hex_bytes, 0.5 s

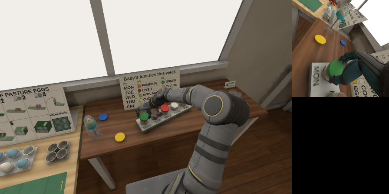R -10 615 486, 0 100 0, -96 0 27, 50, tips 15 8 105, 21 70 105, 5 70 105. Base. Camera 698, 0 69 73, 100 0 0

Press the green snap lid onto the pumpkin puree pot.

7FC7F985C8008008009187F07FD801800800800800800800800800800
